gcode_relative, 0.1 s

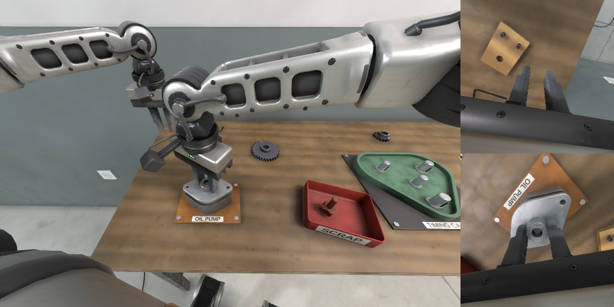R 306 146 906, 0 -1 -100, 27 96 -1, 29. L 428 330 941, 0 0 -100, -28 96 0, 22. Base. Head 19 44. Camera 118 26 1210, 68 23 -70, 32 -95 0

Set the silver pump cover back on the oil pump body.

T1 G91 G1 X0.3 Y-0.9 Z-2.9 A0.0 B0.0 C0.0 S0.4
